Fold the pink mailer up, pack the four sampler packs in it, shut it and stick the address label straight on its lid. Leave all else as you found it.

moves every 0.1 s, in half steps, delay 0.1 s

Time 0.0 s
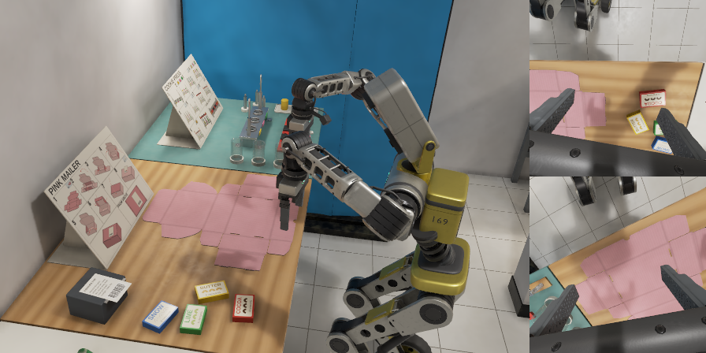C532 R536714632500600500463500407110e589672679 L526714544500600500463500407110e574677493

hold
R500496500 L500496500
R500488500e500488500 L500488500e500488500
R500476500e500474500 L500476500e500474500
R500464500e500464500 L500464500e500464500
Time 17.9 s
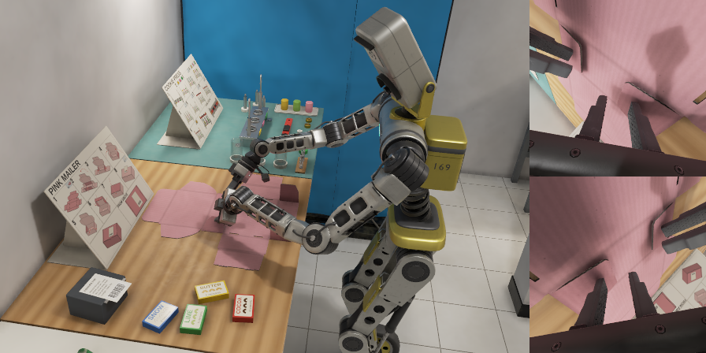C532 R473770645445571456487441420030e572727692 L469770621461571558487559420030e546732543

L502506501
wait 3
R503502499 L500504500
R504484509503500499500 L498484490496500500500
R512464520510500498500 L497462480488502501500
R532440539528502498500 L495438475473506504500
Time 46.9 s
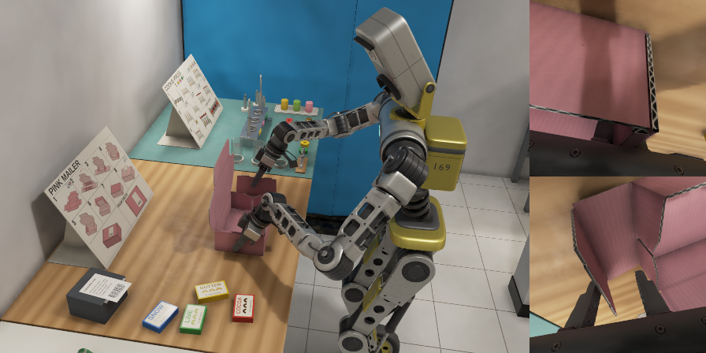C532 R499757651454588488485479403047e578723703 L486772580448585508485500401009e552727515

R517502616493500501500e567464568
R518514615492500503500
R521544609490500502500
R523566601491500500500
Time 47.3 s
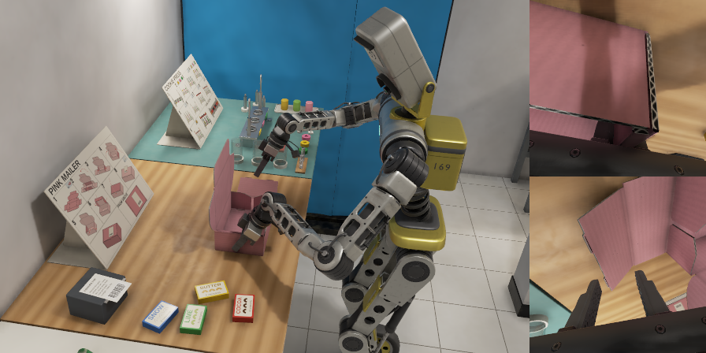C532 R502758672453587484485475404046e591717715 L486772581448585508485500401009e552727515

R514548565
hold
R497502501
hold
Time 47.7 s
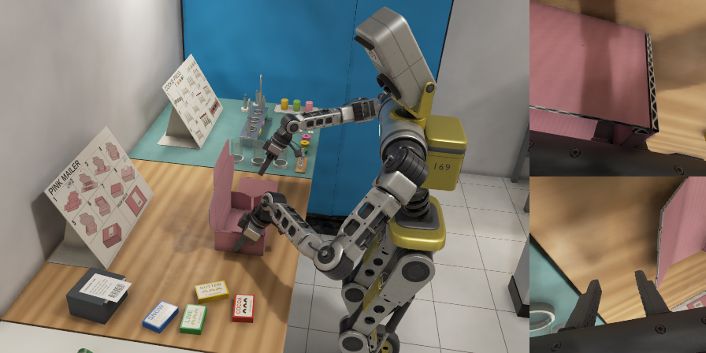C532 R505767686453586480486471406046e600715719 L486772581448585508484500401009e552727515

R499506497503500499508
R494522490513500497500
R488536483520498497500
R489526474
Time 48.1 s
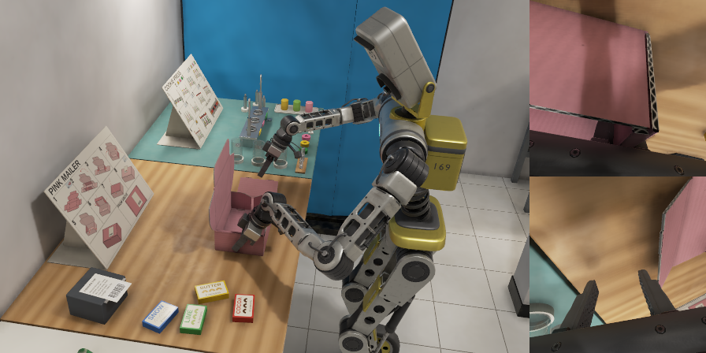C532 R505769686453587484485475404054e598716718 L486772581448585508484500401009e552727515

R491506469497500501500
R493494461473500504500
R493488456454500506500
R494490450450500506500
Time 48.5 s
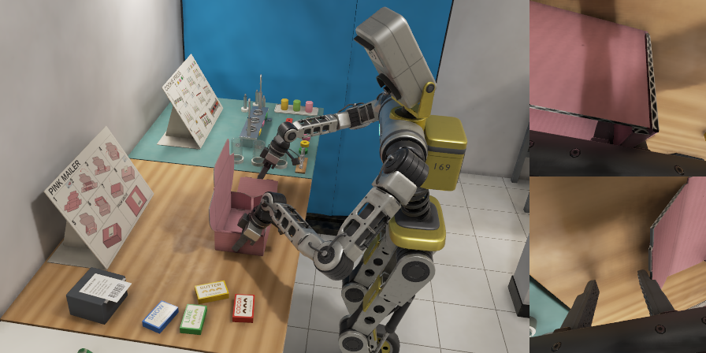C532 R503771679453586481486472405054e596719715 L486772581448585508485500401009e552727515

R492490449456500507500
R492496453
R493500456497500501500
R491498446488498501500
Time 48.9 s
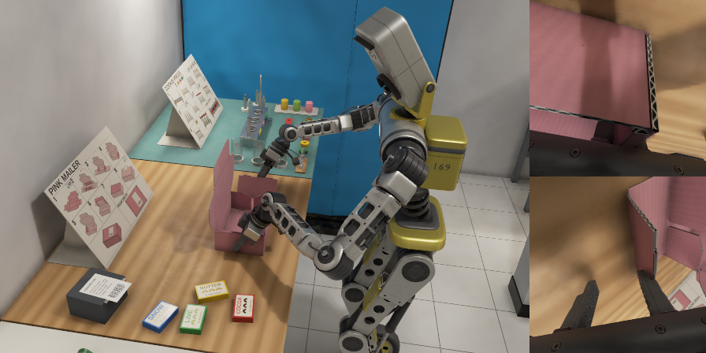C532 R502768670449575458487445417053e598722714 L486772581448585508485500401009e552727515

R490488445469498504500
R491482448461500507500
R491482446461500507500
R490480445470500505500e495516484
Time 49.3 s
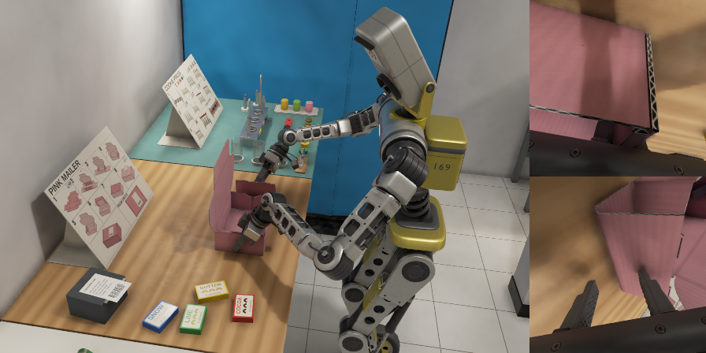C532 R500766659448565445490431429054e597726710 L486772581448585508485500401009e552727514

R490478445483500503500
R490480445500500500500
R491486446513500497500
R490486450524500497500
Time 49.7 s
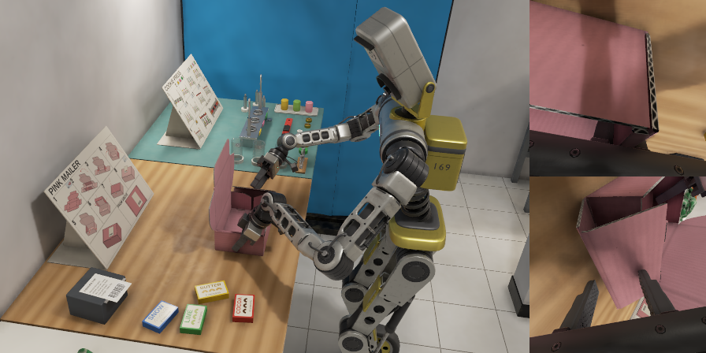C532 R498761647446555437491421439054e595728707 L486772581448585508484500401009e552727515

R490486454531502496500
R489490461539502498500
R489496465544502498500
R486500470545504500500
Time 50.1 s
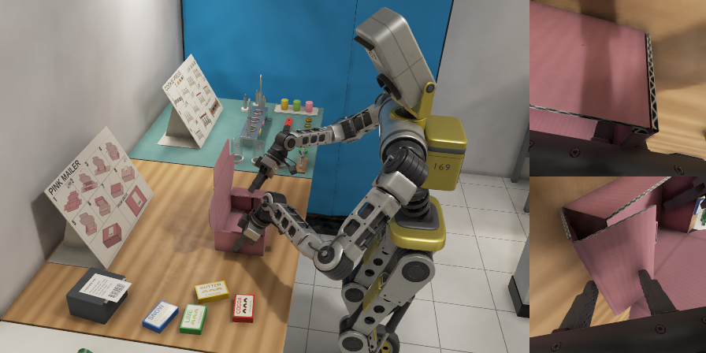C532 R497758637447569451489437423055e586728703 L486772581448585508484500401009e552727515

R486502475544506502500
R488510483542504501500
R489516490542504501500
R493524492537500498500
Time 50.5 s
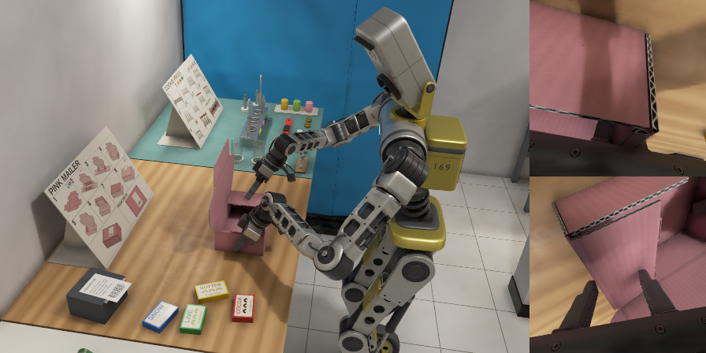C532 R494759632445581478486466407055e575728694 L486772580448585508485500401009e552727515

R496532494533498497500
R499542497530498495500
R499548502528498494500
R501546507516498495500
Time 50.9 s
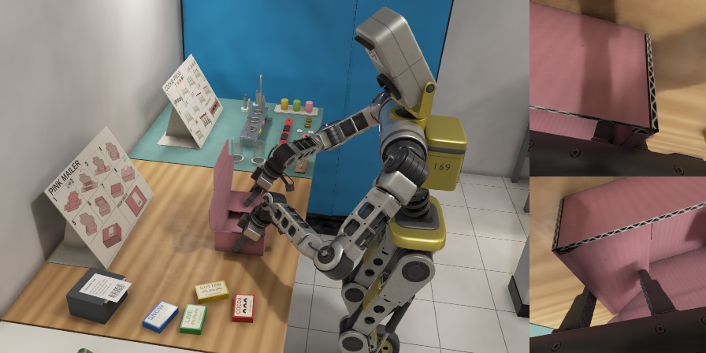C532 R494763631446584501485492401055e568727686 L486772580448585508485500401009e552727515

R501540512505500498500
R501528512
hold
hold
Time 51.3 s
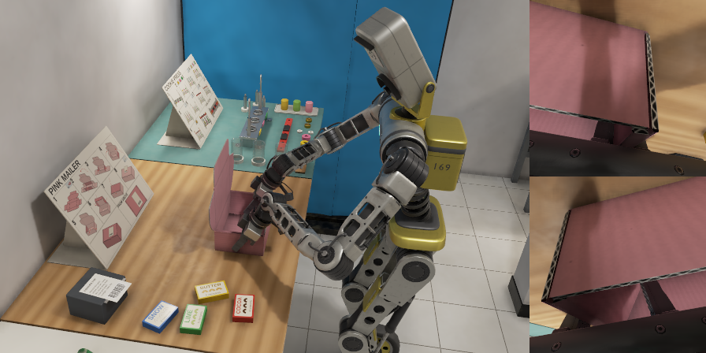C532 R494771633447584508486500401054e568729684 L486772580448585508485500401009e552727515

hold
R499502506501500498460
R500502509501500498460
R500500513503500499460
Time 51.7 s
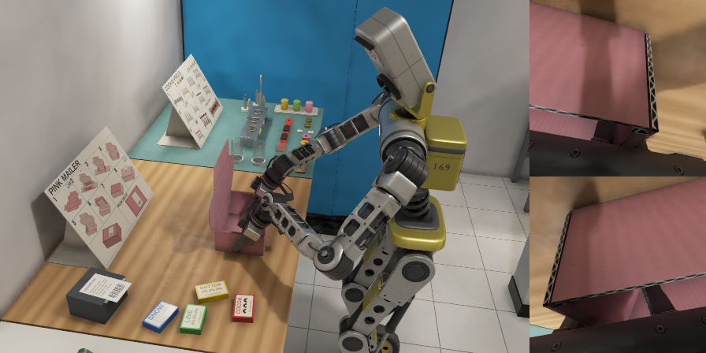C532 R494771633448585508486500401041e569729684 L486772581448585508485500401010e552727515

R501500507
R502502510505498498500
R501502512508500497500
R499502511510500498500
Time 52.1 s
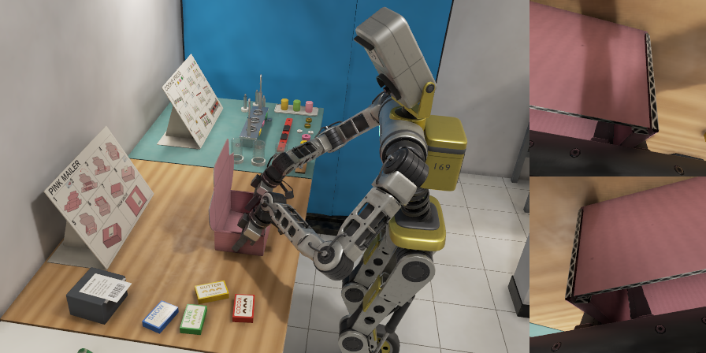C532 R494771636448585508486500401020e570728686 L486772580448585508485500401009e552727515

R499502506
R499504502
R499502502507500499500
hold
hold
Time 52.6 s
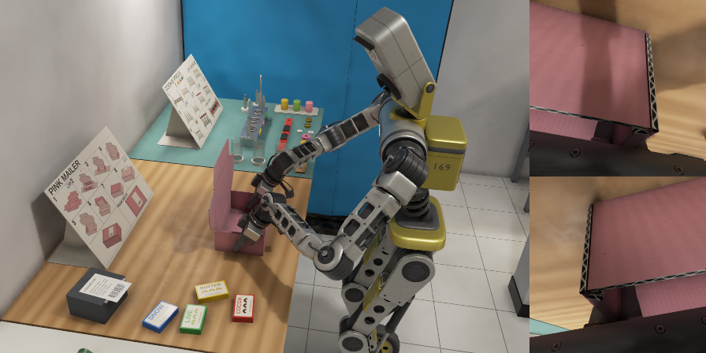C532 R494771637448585510486503401009e569728687 L486772580448585508484500401009e552727515

R499512502504500500506
R499522502
R499528502e496500494
R499532502504500497506
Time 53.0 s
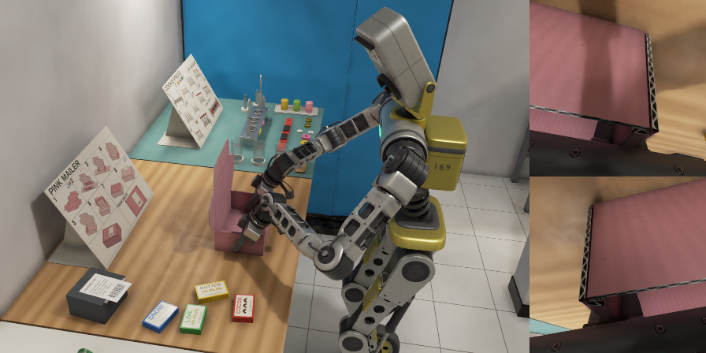C532 R494772637447584510486503401010e570728686 L486772580448585508484500401009e552727515

R499536502
R499540502
hold
hold
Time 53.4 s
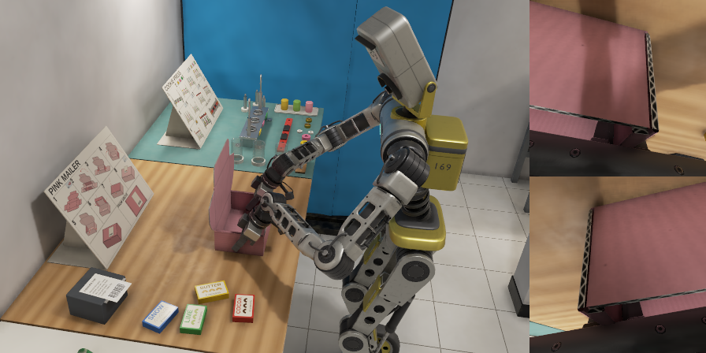C532 R495773637449585510486503401010e569728686 L486772580448585508484500401009e552727515

hold
R496536503505500503515 L501514503499500502515
L502512501
L502510501502498501500
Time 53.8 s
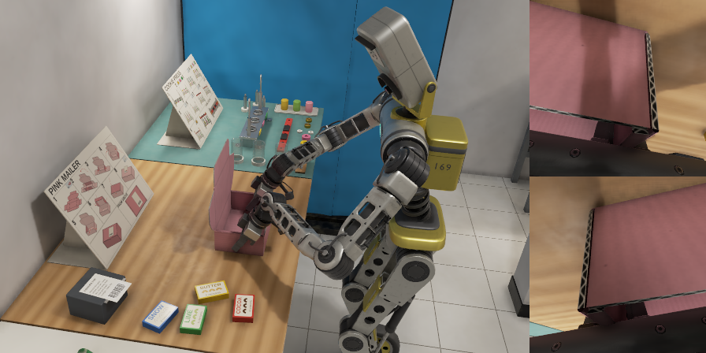C532 R495773637449585510487504401026e569728686 L486772580448585508485500401009e552727515

hold
R496536503
hold
hold
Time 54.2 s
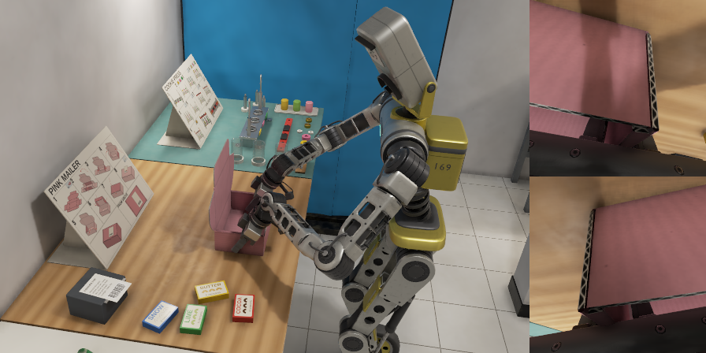C532 R495773637450586510487504401025e569728686 L486772580448585508485501401024e552727515

hold
L502510501
hold
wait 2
R496532503503502504540 L500508500497500501540
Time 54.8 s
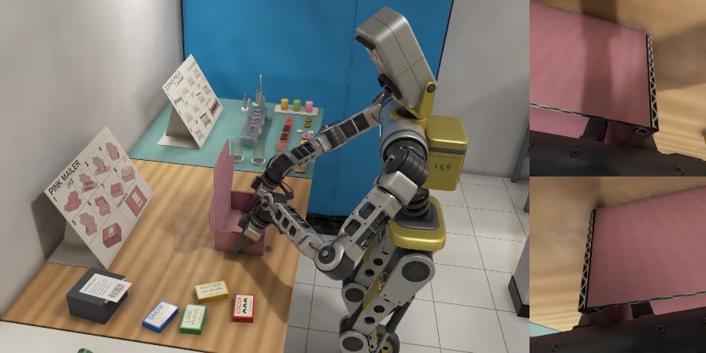C532 R495773637450586510487504401025e569728686 L486772581448585508485501401024e552727515

R497518501500504504540 L502494501498500499540
R497496501497504505528 L503474499498500499539
R504458500495504504500 L507442495499500497500
R514420498495504502500 L516420490499498493500
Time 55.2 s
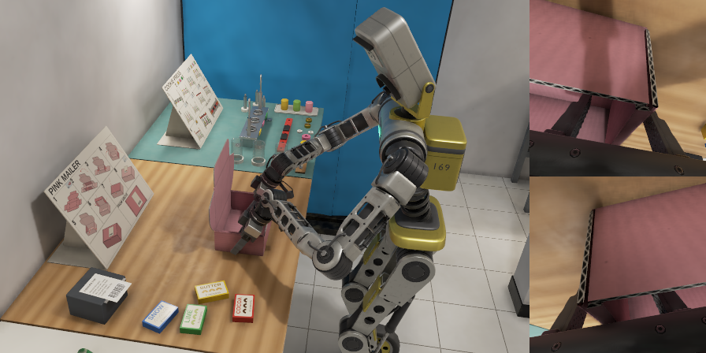C532 R495772637451587509486502401070e569728687 L486768580449586508485500401070e551727514

R527408509496502495500 L512424472499494488500
R537420528497500487500e495470536 L502446452499488484500
R550448561497500483500e517472558 L484474425500478482500e496470469
R560472593498500481500e545476575 L470496404500472482500
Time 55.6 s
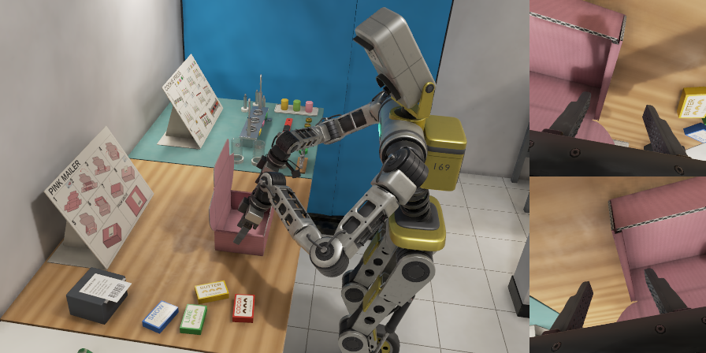C532 R502754641456589506485500401070e568723692 L488753573457590504491501400070e548721511

R567488611497502480500e565474585 L465506392501470480500
R567492615497502480500 L465508392503470481500
R569494616497500479500 L464506394502468483500
R565494610497500480500 L466506400500470482500
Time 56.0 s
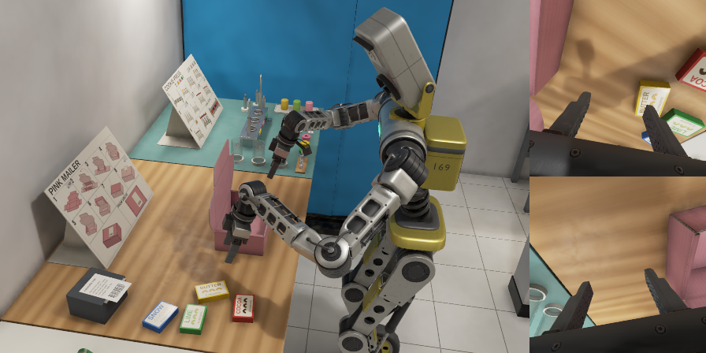C532 R516750665469595505484500401070e581717709 L480754549470595497514502401070e549716504

R552494587497500485500 L475506422501478485500
R534496560499500488500 L484504447500486491500
R519500530 L491502473499492497500
hold
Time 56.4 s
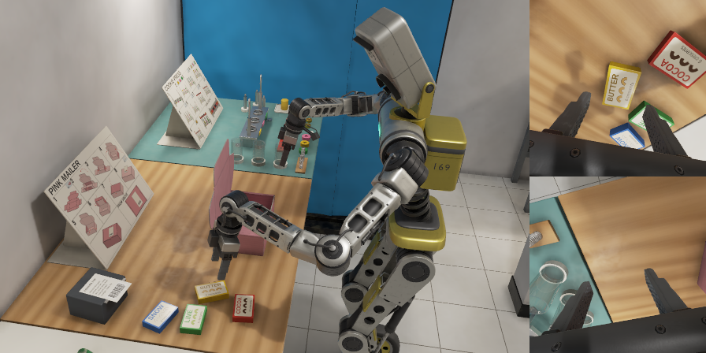C532 R526749681479598503484500401070e595709721 L476755534480598494529500404070e549712502

hold
R498500499
hold
hold
L494524499
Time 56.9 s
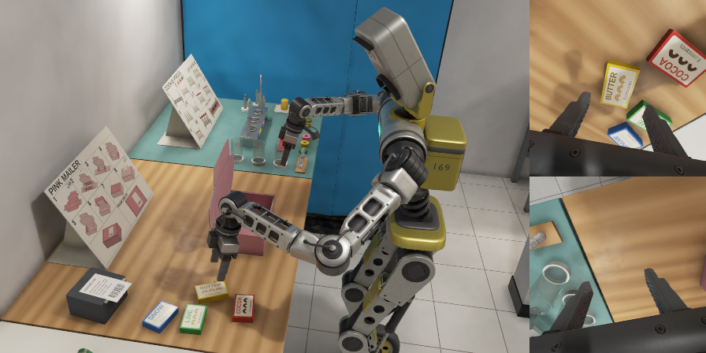C532 R526749682479598504484500401070e595709721 L475755534480598494530500405070e549712502

L488550496
L485574495
L482582495500498500500
L488566496
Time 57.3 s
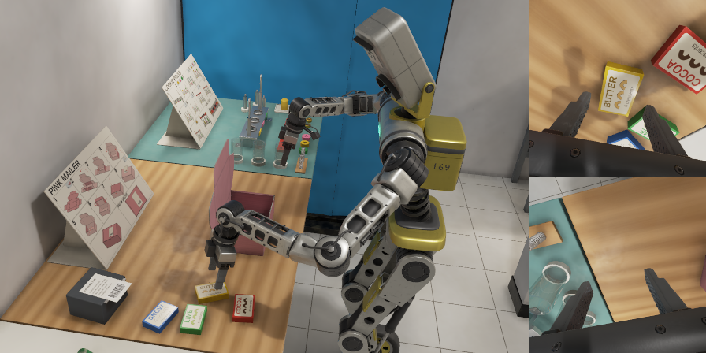C532 R526749682479598504484500401070e595709721 L473765534480598494530500405070e549715504

L492540498
L496518498
hold
hold
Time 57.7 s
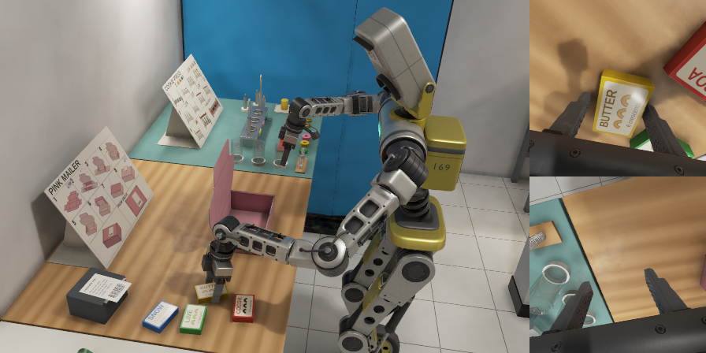C532 R526749682479598504484500401070e595709721 L471775533480598494530500405070e548718508

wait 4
L501500498
hold
hold
hold
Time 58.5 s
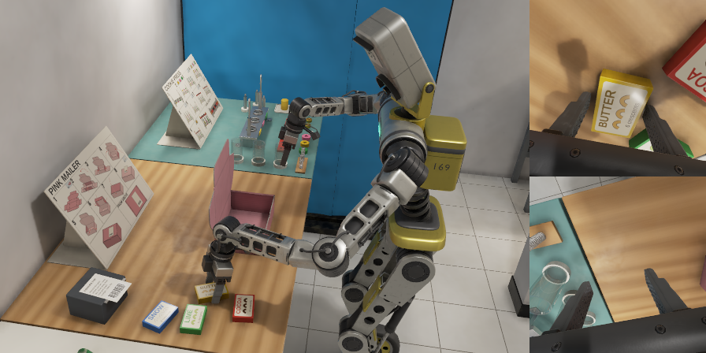C532 R526749682479598504484500401070e595709721 L472775533480598494530500405070e549718507

L500500500500500500483
hold
hold
hold
L500490500
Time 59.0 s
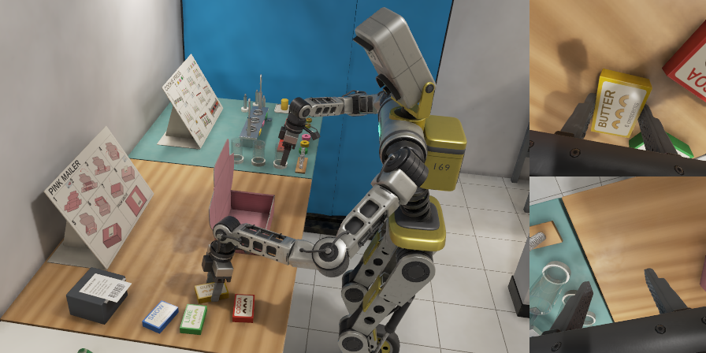C532 R526749682479598504484500401070e595709721 L472775533480598494530500405055e549718507

L499474502
L497446501
L496416503
L495406518500504500500e479466496
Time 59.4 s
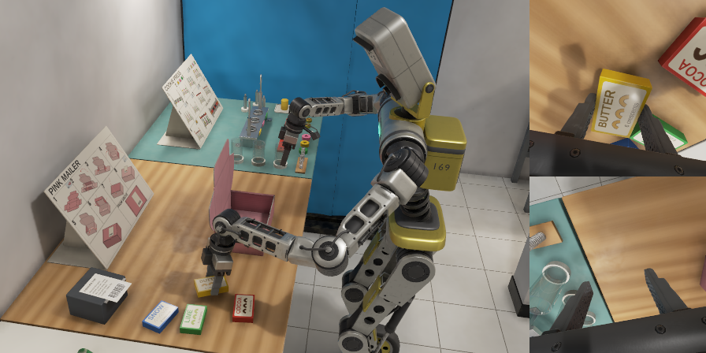C532 R526749682479598504484500401070e595709721 L471766533480598494530500405055e548717506

L492420543500508500500
L506446564500512500500
L535472576501514498500
L560488585500516500500
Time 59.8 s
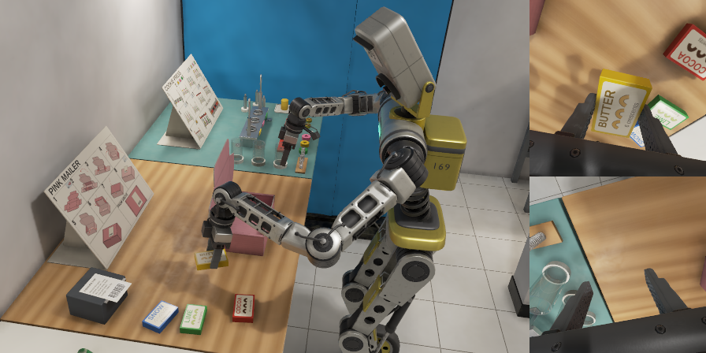C532 R526749682479598504484500401070e595709721 L472751543479598495524500403055e544712508

L571498590500518500500
L562502599500518500500
L544502612501516498500
L529502620499516497500
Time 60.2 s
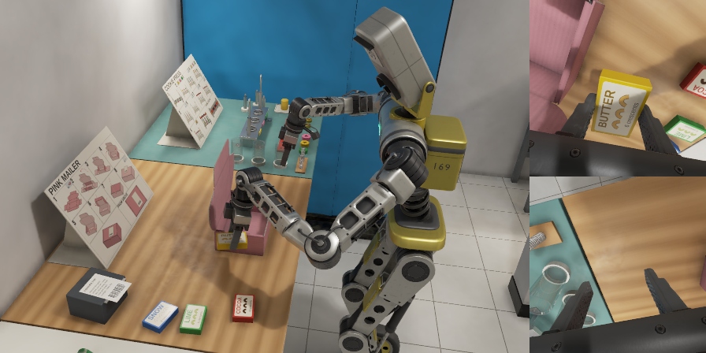C532 R526749682479598504484500401070e595709721 L486751564479598498511500401055e544716512

L520500624500518500500e466506579
L517500625500518500500e468500585
L517500625500518500500e473498592
L517500625500516500500e479496595
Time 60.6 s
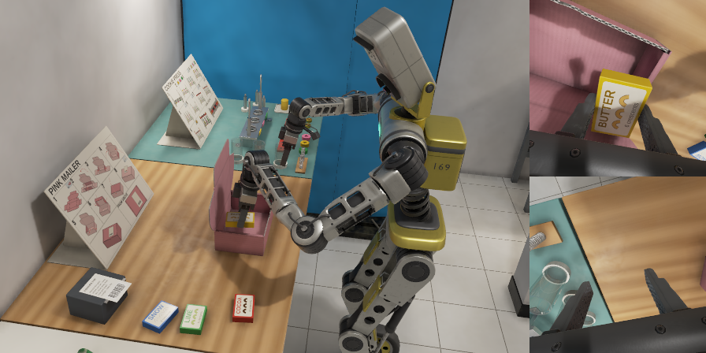C532 R526749682479598504484500401070e595709721 L490751591479598500498500400055e537718529

L519500622502516501500
L514498604502514501500
L510498577500512500500
L506500546
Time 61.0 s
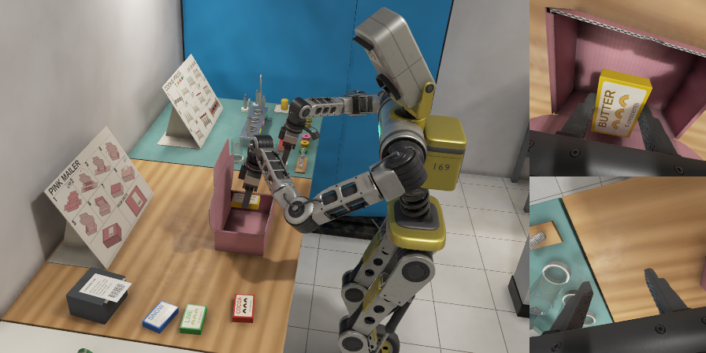C532 R526749682479598504484500401070e595709721 L493750615479598502487500401055e533716549

L503500517
hold
hold
L500500500
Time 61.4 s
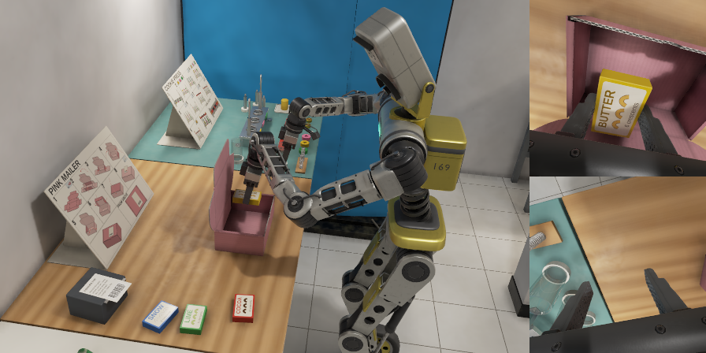C532 R526749682479598504484500401070e595709721 L494751619480598502485499401055e533715554

L500502500
L500516500
L498534499
L498560499
L498578499
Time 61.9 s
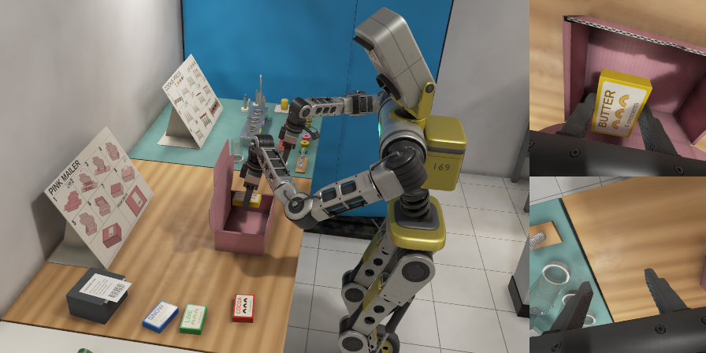C532 R526749682479598504484500401070e595709721 L494754619479598503485500401055e534717554

L498580499502502501500
L500568500
L501548498500500500500
L500526500
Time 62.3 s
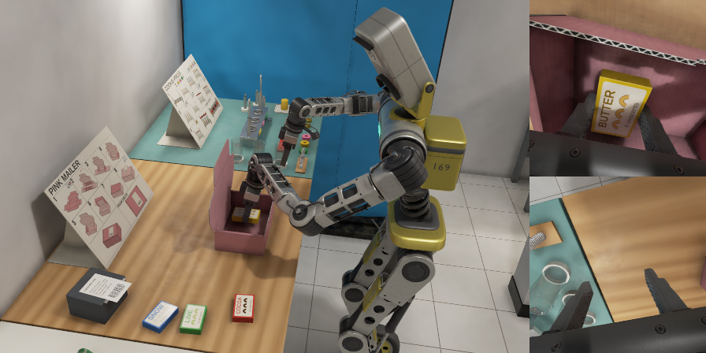C532 R526749682479598504484500401070e595709721 L494771619479598503484500401055e538723553

L499510502
L500502500
hold
hold
L500500500500500500515
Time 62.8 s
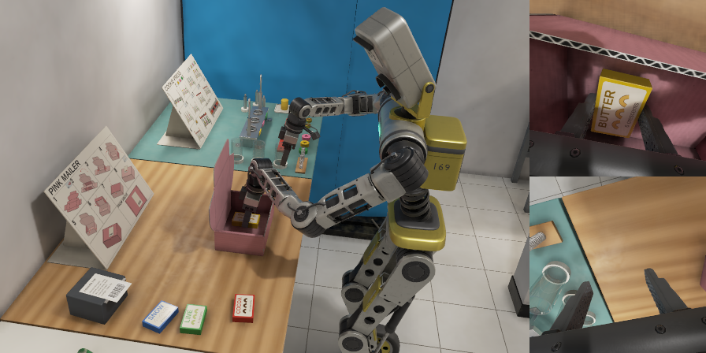C532 R526749682479598504484500401070e595709721 L494774619480598503485500401055e539724554

hold
hold
hold
L500490500
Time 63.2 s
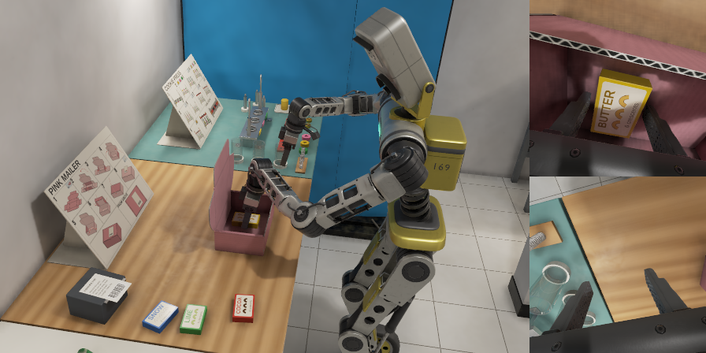C532 R526749682479598504484500401070e595709721 L494774619480598503485500401070e539724554

L500474500
L499446497e483480494
L500414496500502500500e478470491
L499406479500510500500e478468477
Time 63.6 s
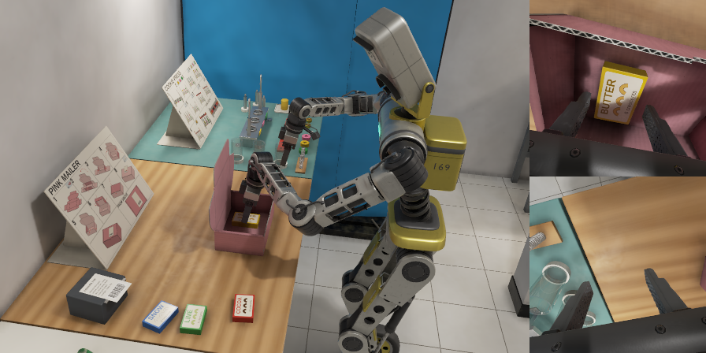C532 R526749682479598504484500401070e595709721 L494766619479598503484500401070e537722553

L499422450499520497500
L499450419497532496500
R500500500 L501478397496542498500
L502498386496546495500
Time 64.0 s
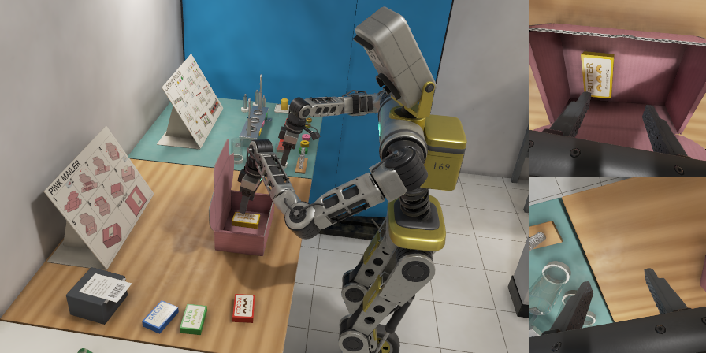C532 R526749682479598503484500401070e595709721 L493751606481598506466499406070e534716543

L501506384496546495500
L501508384497546496500
L503508385497546496500
L503508385495546497500
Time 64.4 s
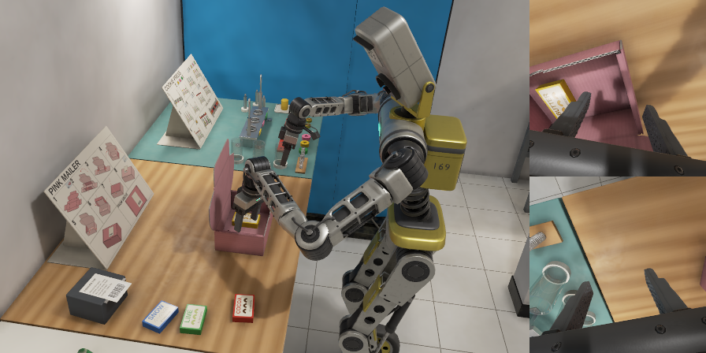C532 R526749682479598503484500401070e595709721 L494752580486599510436498423070e539715519

L501508384495546497500
L501508384496546495500
L501506384497546496500
L501506384496546498500
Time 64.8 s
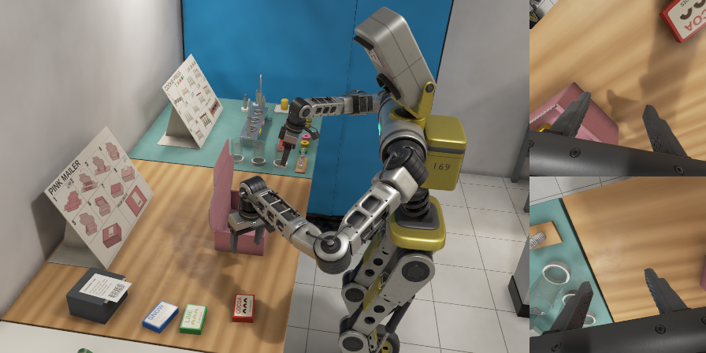C532 R526749682479598503484500401070e596709721 L494753555492599510414498450070e548709500

L502506382496546498500
L501506384495546497500
L502506386495546497500
L502506403497540496500
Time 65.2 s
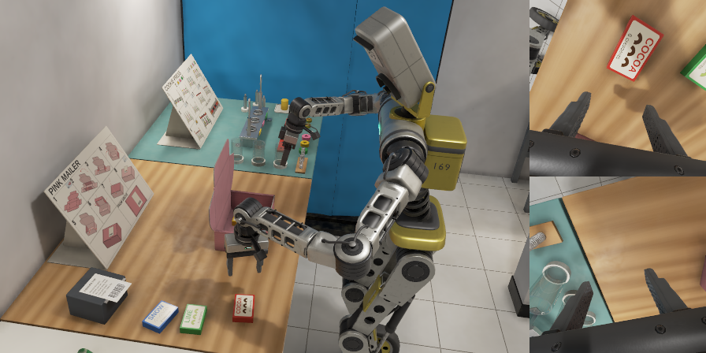C532 R526749682479598504484500401070e595709721 L495755530497599510402499482070e558702488

L501504427499528497500
L499502457498518499500
L500502482
hold
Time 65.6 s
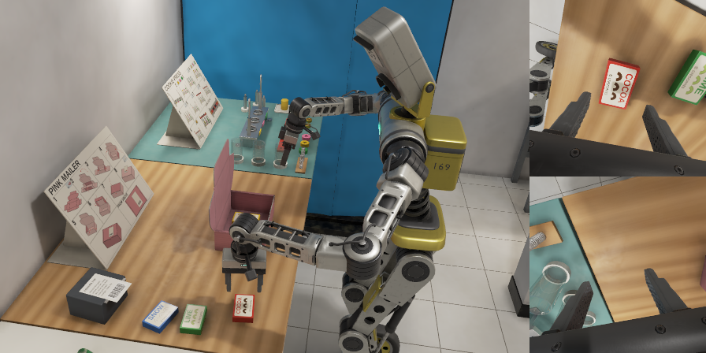C532 R526749682479598504484500401070e595709721 L495755516500600509400500501070e562698484

hold
hold
L498524504
L499550506500502500500
L501574507
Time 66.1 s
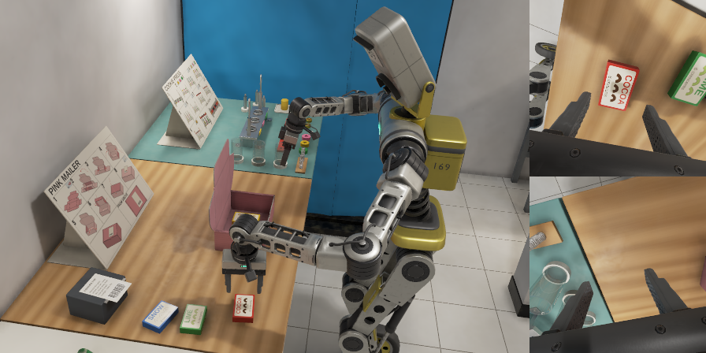C532 R526749682479598504484500401070e595709721 L495757516500600509400500501070e562698485

L500582509500502500500
L501566507e495518511
L501540503499502502500
L500516500
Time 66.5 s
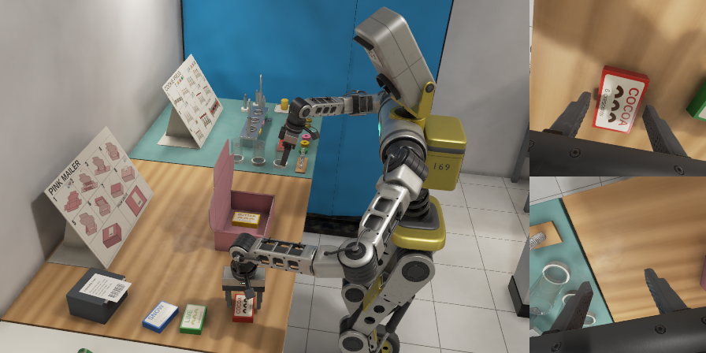C532 R526749682479598504484500401070e595709721 L495773518501600509400501503070e561704487

hold
hold
L500500500500500500483
L500500500
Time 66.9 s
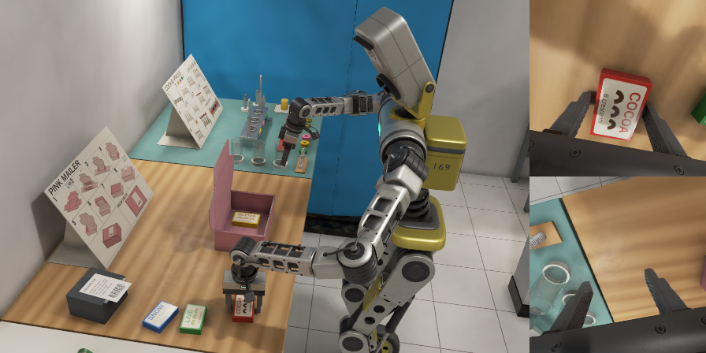C532 R526749682479598504484500401070e595709721 L495775518500600509400500503070e561704488

hold
hold
L500496500
L500482500
L499464502
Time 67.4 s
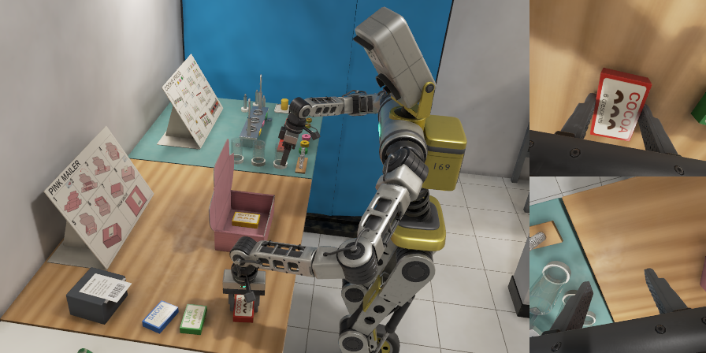C532 R526749682479598504484500401070e595709721 L495775518500600509400500503055e561704487

L501434503500498500500
L500412509500494500500
L497418532500484500500
L496440561501470498500
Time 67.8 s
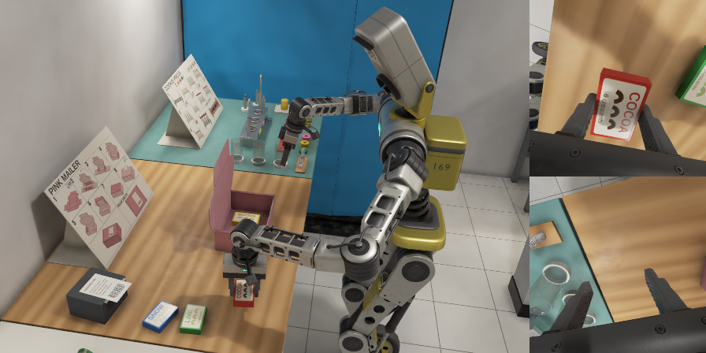C532 R526749682479598504484500401070e595709721 L495759519499600508400499500055e561700485

L493466593501452498500
L492486613500442500500
L494494622500438500500
L493496624500436500500
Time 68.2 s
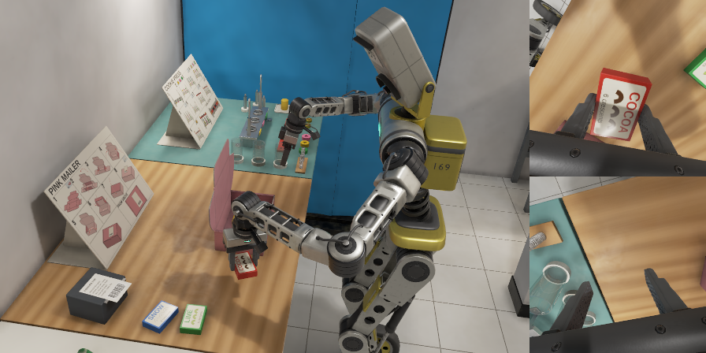C532 R526749682479598504484500401070e595709721 L494753540497600508407500464055e554703491

L491496623500434500500
L492496622502434501500
L492496622502436501500
L492496622500436500500e453516597
